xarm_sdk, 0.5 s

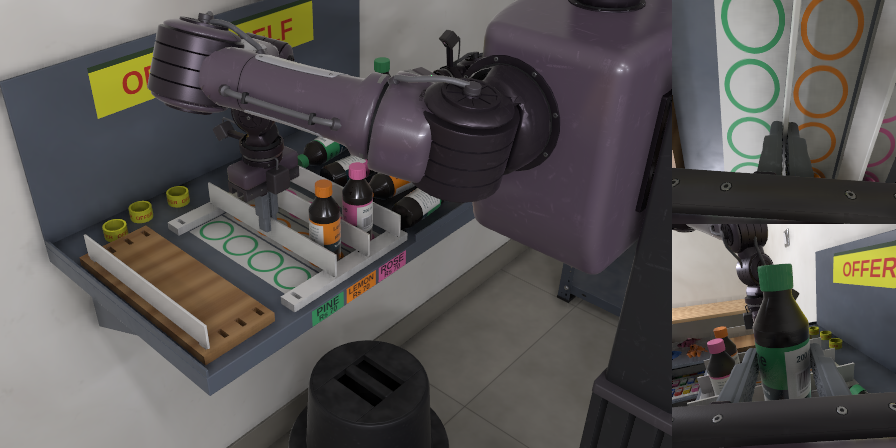R 502 -151 171, 26 97 -1, 97 -26 0, 48. L 515 122 44, -1 0 -100, 0 -100 0, 3. Base. Camera -314 784 743, 59 -58 -56, -71 -70 -2
right.set_servo_cartesian([501.6, -151.5, 170.6, -146.1, -89.6, 41.0])
right.set_gripper_position(371)
left.set_servo_cartesian([515.3, 122.5, 44.0, -179.9, 0.3, -0.3])
left.set_gripper_position(24)
base.move(0.0, 0.0, 0.0)

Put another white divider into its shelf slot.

right.set_servo_cartesian([501.9, -151.2, 170.9, -136.9, -89.6, 31.8])
right.set_gripper_position(318)
left.set_servo_cartesian([515.2, 122.7, 45.2, -179.9, 0.7, -0.3])
left.set_gripper_position(140)
base.move(0.1, -0.2, 0.0)
